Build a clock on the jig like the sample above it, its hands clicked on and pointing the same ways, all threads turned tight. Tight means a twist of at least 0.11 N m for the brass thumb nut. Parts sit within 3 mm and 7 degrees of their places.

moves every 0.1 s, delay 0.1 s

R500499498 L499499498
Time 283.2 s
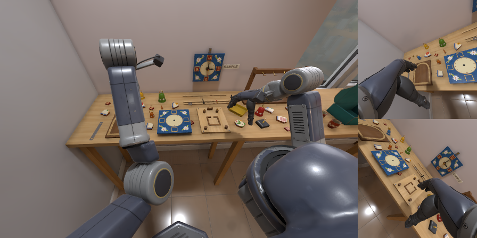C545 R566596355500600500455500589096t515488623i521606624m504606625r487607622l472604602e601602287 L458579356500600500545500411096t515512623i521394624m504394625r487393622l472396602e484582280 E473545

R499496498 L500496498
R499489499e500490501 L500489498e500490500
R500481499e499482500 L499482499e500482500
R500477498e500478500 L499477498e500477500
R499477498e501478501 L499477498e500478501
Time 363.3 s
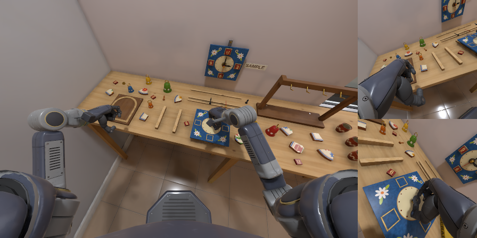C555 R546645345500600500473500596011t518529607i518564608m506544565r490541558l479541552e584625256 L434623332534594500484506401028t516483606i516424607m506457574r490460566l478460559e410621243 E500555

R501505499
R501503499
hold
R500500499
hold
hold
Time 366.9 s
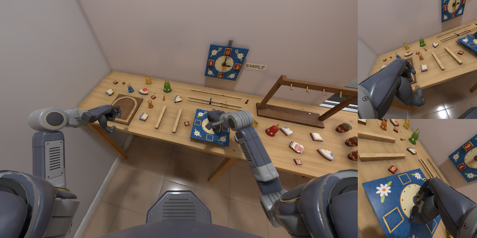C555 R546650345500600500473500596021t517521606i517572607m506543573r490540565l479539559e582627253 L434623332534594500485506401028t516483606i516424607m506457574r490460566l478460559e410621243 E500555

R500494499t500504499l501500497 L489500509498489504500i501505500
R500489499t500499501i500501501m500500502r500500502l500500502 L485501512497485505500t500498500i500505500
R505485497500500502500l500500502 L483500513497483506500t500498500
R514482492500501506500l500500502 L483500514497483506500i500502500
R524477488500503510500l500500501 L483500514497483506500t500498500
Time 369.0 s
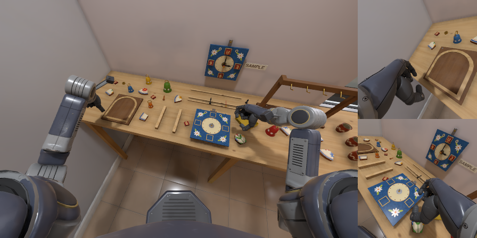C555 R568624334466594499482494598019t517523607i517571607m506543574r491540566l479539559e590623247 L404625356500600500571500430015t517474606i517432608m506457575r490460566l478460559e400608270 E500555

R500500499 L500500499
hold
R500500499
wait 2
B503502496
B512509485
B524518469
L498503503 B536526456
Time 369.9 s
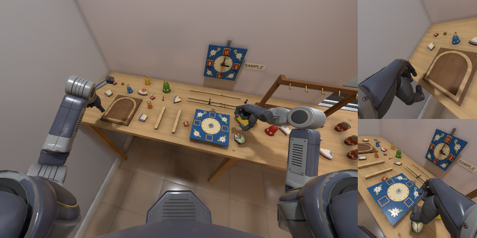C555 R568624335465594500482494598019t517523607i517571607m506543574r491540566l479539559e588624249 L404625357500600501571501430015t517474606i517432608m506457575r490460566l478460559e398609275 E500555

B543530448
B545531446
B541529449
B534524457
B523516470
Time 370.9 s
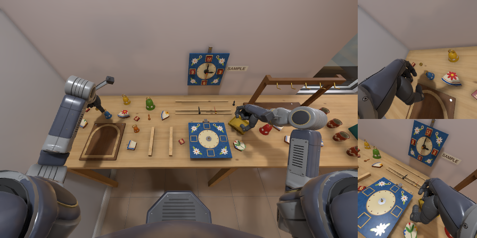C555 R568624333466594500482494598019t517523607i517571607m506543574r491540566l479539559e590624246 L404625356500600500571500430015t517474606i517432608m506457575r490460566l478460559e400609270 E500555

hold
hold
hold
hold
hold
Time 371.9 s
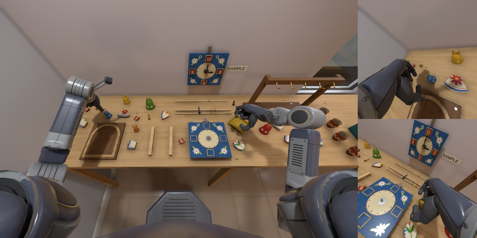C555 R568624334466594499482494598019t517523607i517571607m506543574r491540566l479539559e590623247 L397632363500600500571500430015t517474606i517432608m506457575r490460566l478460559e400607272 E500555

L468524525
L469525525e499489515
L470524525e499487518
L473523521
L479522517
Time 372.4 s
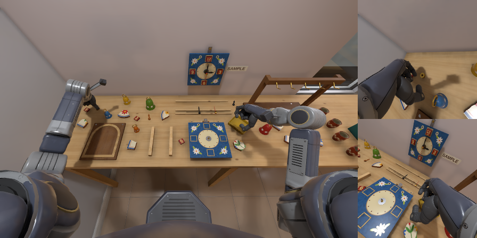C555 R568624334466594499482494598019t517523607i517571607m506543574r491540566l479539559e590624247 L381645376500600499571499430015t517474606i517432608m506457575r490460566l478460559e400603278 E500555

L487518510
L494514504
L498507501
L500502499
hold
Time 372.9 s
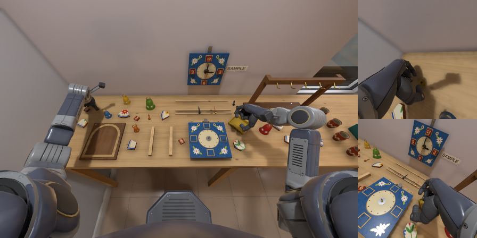C555 R568624334466594499482494598019t517523607i517571607m506543574r491540566l479539559e590623247 L375654381500600500571500430015t517474606i517432608m506457575r490460566l478460559e402601283 E500555

hold
hold
hold
L501498499
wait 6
L501506499
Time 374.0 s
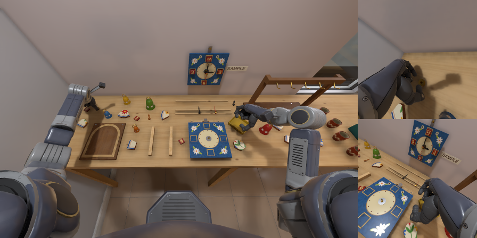C555 R568624334466594499482494598019t517523607i517571607m506543574r491540566l479539559e590623247 L375654381500600500571500430015t517474606i517432608m506457575r490460566l478460559e402601283 E500555

L502513498
L502515498
L500513498
hold
L500501499
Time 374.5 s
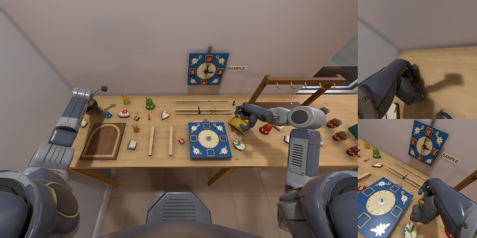C555 R568624334466594499482494598019t517523607i517571607m506543574r491540566l479539559e590623247 L375660381500600500571500430015t517474606i517432607m506457575r490460566l478460559e404603283 E500555

Lt500496500i500504500
Lt501495500
Li501504500
Li500504500
Li500504501
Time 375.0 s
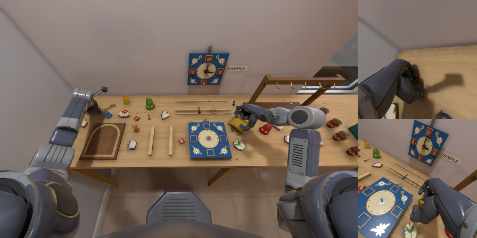C555 R568624334466594499482494598019t517523607i517571607m506543574r491540566l479539559e590623247 L375660381500600500571500430009t517470606i518435607m506457575r490460566l478460559e404603283 E500555

L501500499t500502500i499500500
Lt500500499i500502499m500500498r500500498l501500499
Lt500498499m500500497r500500497l501500497
Lt500497499i500504499m500500497
Lt500497499m500500497r500500497
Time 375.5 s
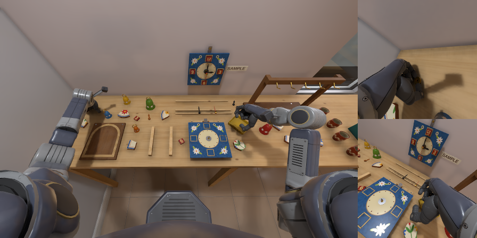C555 R568624334466594499482494598019t517523607i517571607m506543574r491540566l479539559e590623247 L375660381500600500571500430008t517470606i518437607m506457572r490460564l479460558e404603283 E500555

Lm500500497r500500497l500500498
Lt500497499m500500497l500500498
Li500504499m500500497r500500497l500500498
Lm500500497r500500497l500499498
L500498499m500500497r500499498l500499498
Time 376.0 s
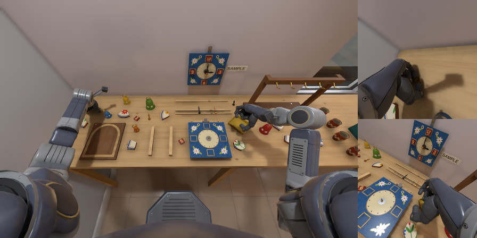C555 R568624334466594499482494598019t517523607i517571607m506543574r491540566l479539559e590623247 L375660381500600500571500430007t517469606i518437607m506457568r490460560l479460554e404603283 E500555

L500497499
L500493499
L500490499i501504499m500499499r500499499l500499499
L500487499
L500484499
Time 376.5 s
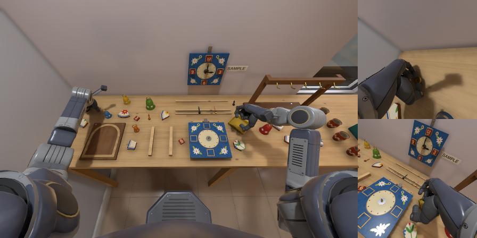C555 R568624334466594499482494598019t517523607i517571607m506543574r491540566l479539559e590623247 L375657381500600500571500430007t517469606i518438608m506456565r490459558l478458552e403602283 E500555

L500478499r499499499
L502472499e492491501
L508464496e491490499
L517460493
L529467488
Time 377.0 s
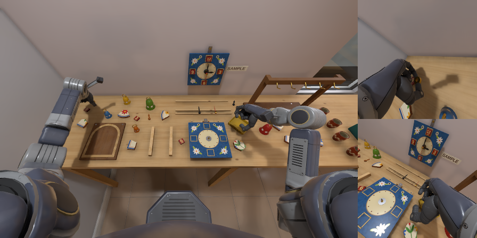C555 R568624334466594499482494598019t517523607i517571607m506543574r491540566l479539559e590624246 L377643380500600501571501430007t517469606i518438608m506456565r490458557l478458552e400600282 E500555

L541479484499501500500
L547488482
L549493482e506511495
L550496482e507511497
L550497481e510511499
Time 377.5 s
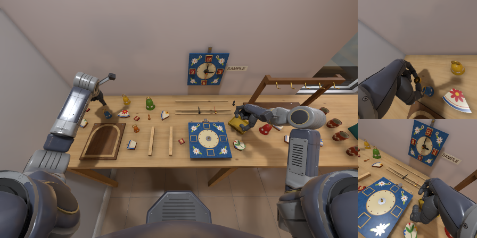C555 R568624334466594499482494598019t517523607i517571607m506543574r491540566l479539559e590623247 L400633372499600500571501429007t517469606i518438608m506456565r490458557l478458552e401604279 E500555

L550497481500501500500e511509501
L549496481
L549496481
L549496482
L549496482e514503511
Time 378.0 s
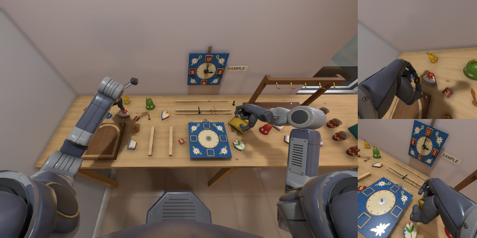C555 R568624334466594499482494598019t517523607i517571607m506543574r491540566l479539559e590623247 L427631362499600501570501429007t517469606i518438608m506456565r490458557l478458552e407609279 E500555

L549496481499501499500e515501513
L548496481e518502515
L548496482500501500500e520502516
L546496483e522500517
L542496484e520497517
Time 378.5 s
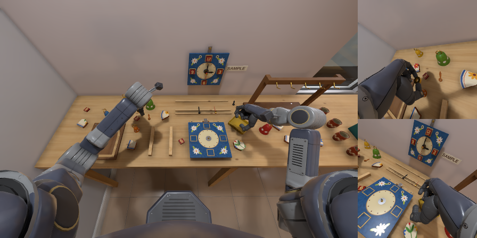C555 R568624334466594499482494598019t517523607i517571607m506543574r491540566l479539559e590623247 L457629351499600501569501428007t517469606i518438608m506456565r490458557l478458552e419611288 E500555

L535496487e507484523
L526497490e491465530
L512499493e489470521
hold
hold
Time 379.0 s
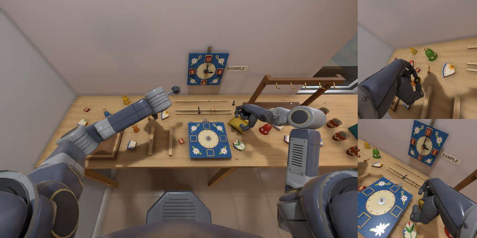C555 R568624334466594499482494598019t517523607i517571607m506543574r491540566l479539559e590624247 L468628347499600501569501428007t517469606i518438608m506456565r490458557l478458552e419601298 E500555

Lt501498499i500504498
hold
hold
hold
L499500500
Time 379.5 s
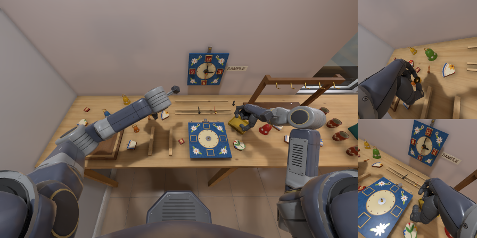C555 R568624334466594499482494598019t517523607i517571607m506543574r491540566l479539559e590624247 L468628347500600500569501428008t518469606i518438608m506456565r490458557l478458552e418601298 E500555

hold
hold
hold
B498497497
B493488489
B486475477
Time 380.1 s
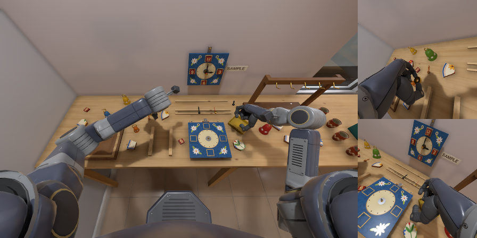C555 R568624334466594499482494598019t517523607i517571607m506543574r491540566l479539559e592623245 L468629347500600500569500428008t518469606i518438608m506456565r490458557l478458552e421601297 E500555

B480463466
B475454458
B472450454
B471450453
B473454456
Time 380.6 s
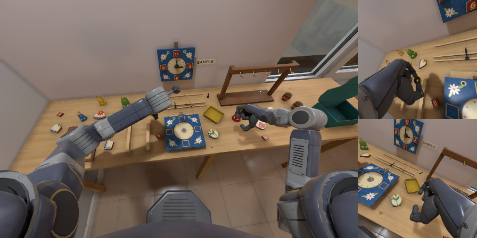C555 R568624333465594499482494598019t517523607i517571607m506543574r491540566l479539559e592624243 L468628347499600500569501427008t518469606i518438608m506456565r490458557l478458552e422601297 E500555

B477461463
B483471472
B490483484
hold
hold
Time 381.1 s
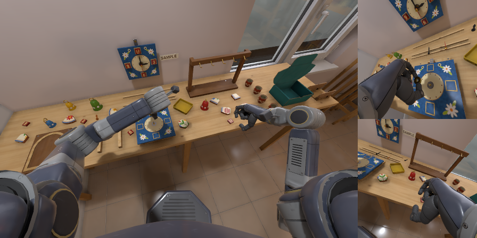C555 R567624335465594500482494598019t517523607i517571607m506543574r491540566l479539559e588624248 L467628348499600501569501428008t518469606i518438608m506456565r490458557l478458552e416601299 E500555

hold
hold
hold
hold
hold
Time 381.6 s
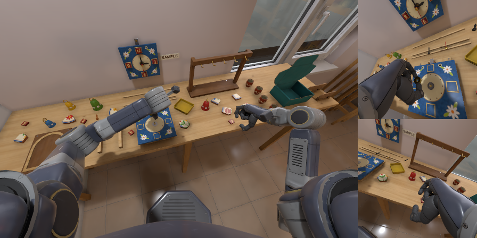C555 R568624334466594499482494598019t517523607i517571607m506543574r491540566l479539559e590624246 L468628347500600500569501428008t518469606i518438608m506456565r490458557l478458552e418601298 E500555

hold
hold
hold
L500509499
L500520498
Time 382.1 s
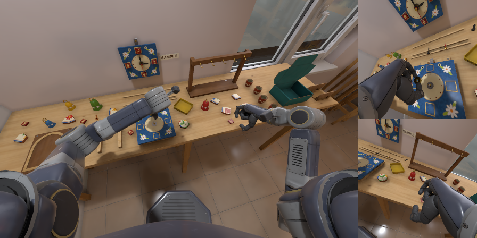C555 R568624334466594499482494598019t517523607i517571607m506543574r491540566l479539559e590623246 L468629347500600500569500428008t518469606i518438608m506456565r490458557l478458552e419601298 E500555

L499526498
L499526499
L498521500500501500500
L499515499e497503496
hold
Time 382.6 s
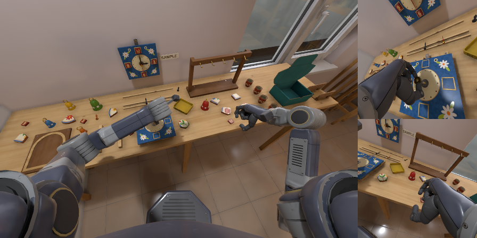C555 R568624334466594499482494598019t517523607i517571607m506543574r491540566l479539559e590624247 L468642347499600500568500427008t518469606i518438608m506456565r490458557l478458552e418606292 E500555

L500501499
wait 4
L499500499
hold
hold
hold
L499499499499500499500
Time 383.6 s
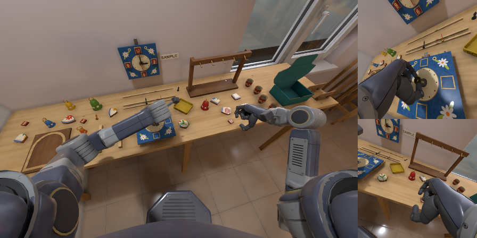C555 R568624334466594499482494598019t517523607i517571607m506543574r491540566l479539559e590623247 L468643347499600500568501427008t518469606i518438608m506456565r490458557l478458552e418606293 E500555

L499500499498500498500t499498499i501505498
L499502500
L499505500499500500500
L500506499
L500506498
